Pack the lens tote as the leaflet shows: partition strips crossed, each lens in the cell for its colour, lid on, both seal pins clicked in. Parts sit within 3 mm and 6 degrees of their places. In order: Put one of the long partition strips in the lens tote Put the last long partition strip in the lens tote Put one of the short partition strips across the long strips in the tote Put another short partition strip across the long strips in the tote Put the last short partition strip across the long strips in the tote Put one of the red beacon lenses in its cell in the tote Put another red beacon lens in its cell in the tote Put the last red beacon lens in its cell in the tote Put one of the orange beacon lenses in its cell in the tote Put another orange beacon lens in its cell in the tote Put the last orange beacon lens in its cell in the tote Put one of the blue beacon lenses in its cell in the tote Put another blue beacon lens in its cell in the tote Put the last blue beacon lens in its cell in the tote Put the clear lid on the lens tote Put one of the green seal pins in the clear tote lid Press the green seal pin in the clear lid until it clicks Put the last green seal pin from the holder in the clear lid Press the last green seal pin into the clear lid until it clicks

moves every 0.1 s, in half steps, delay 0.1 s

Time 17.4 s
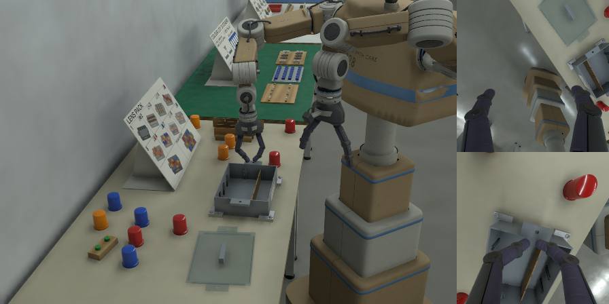C528 R505711648504600499599496515009t500487646i500512646e509614698 L552656544500600501431500572126t500575646i500426647e602570527

R483502620500460500500
R483502620500460500500
R482500617499460502500
R482500617499460502500
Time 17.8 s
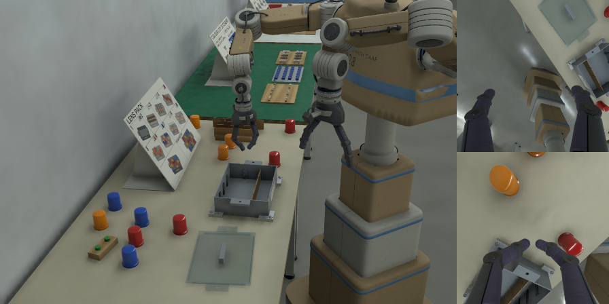C528 R501712673504600500590497543009t500487646i500512646e510611720 L552656545500600500431500572126t500575646i500426647e602570527

R484502618499458502500
R484502618499458502500
R483502620501458503500
R481500619501458503500
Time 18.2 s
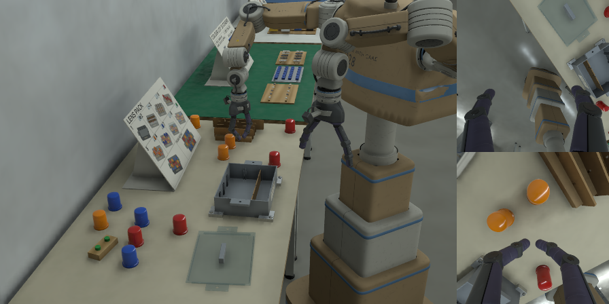C528 R497713697503600499574498567009t500487646i500512646e516609738 L552656545500600500431500572126t500575646i500426647e602570527

R482500617501458503500
R482500617501458503500e541506560
R483500615501460503500e542512553
R485500616501460503500e534506543
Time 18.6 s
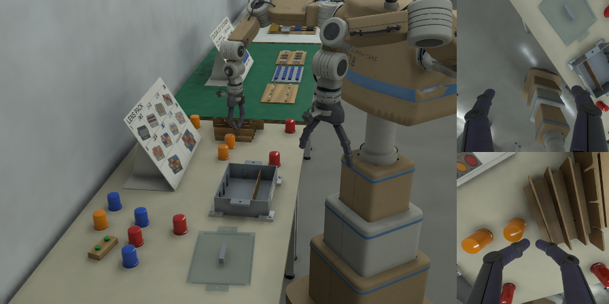C528 R493713721502600499551500586009t500487646i500512646e525610752 L552656545500600500431500572126t500575646i500426647e602570528

R484500609501462503500
R485500594501466503500
R491500579502472501500
R494498560502478501500
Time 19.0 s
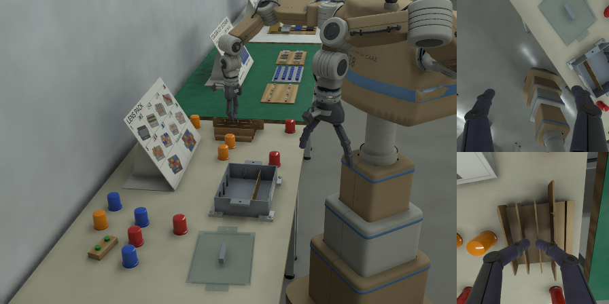C528 R489714742501600499529500596009t500487646i500512646e530610757 L552656545500600500431500572126t500575646i500426647e602570528

R497498541502484501500
R499496520501492503500
R501496507501496503500
hold
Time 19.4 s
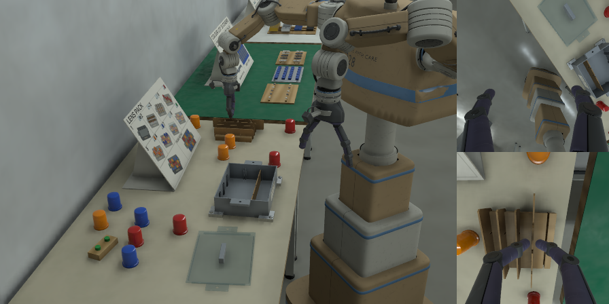C528 R488714750500600500519500598009t500487646i500512646e531610758 L552656545500600500431500572126t500575646i500426647e602570528

hold
R503496499
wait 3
R503496495
R503494495
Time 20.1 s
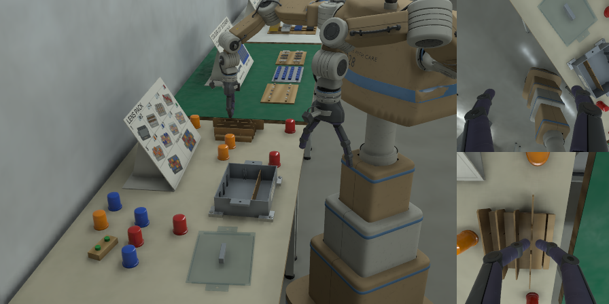C528 R488714750500600500519500598009t500487646i500512646e531610758 L552656545500600500431500572126t500575646i500426647e602570528

hold
hold
hold
R505516498
R505534498
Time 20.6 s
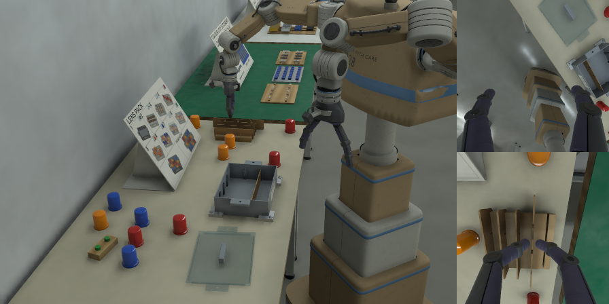C528 R488714749500600500519500598009t500487646i500512646e531610757 L552656545500600500431500572126t500575646i500426647e602570528

R504536500500500500500
R503524499500500500500
R503510499
hold
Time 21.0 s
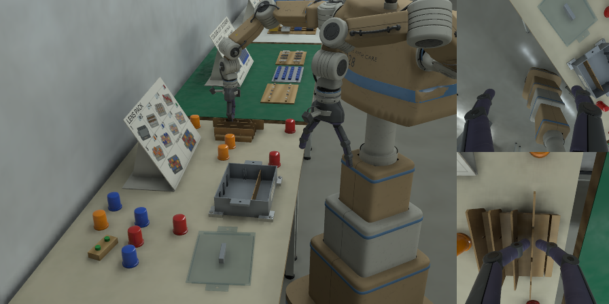C528 R489721749501600500519500598009t500487646i500512646e529613755 L552656545500600500431500572126t500575646i500426647e602570528

hold
hold
Rt500505500i500496500
hold
Ri500495500
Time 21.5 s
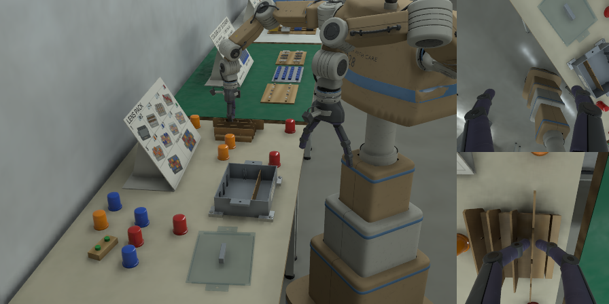C528 R488722749500600500519500598005t500489646i500511646e529613755 L552656545500600500431500572126t500575646i500426647e602570528

Rt500505500i500495500
Rt500501500i500499500
Rt500511495i500484492
R503490499t500520488i500470481
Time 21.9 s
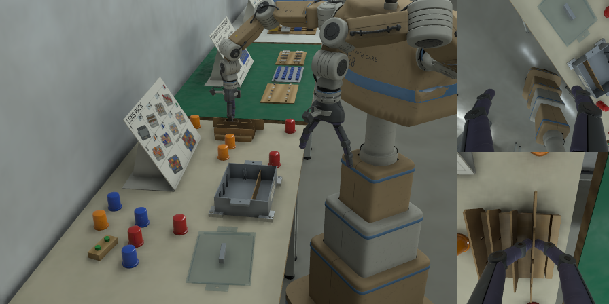C528 R488721749500600500519500598000t500492646i500508647e529613755 L552656545500600500431500572126t500575646i500426647e602570528

R503478499t500526482i500462472
R503462499t500525484i500464474
R503446499t500525484i500463473
R503444499i500463474
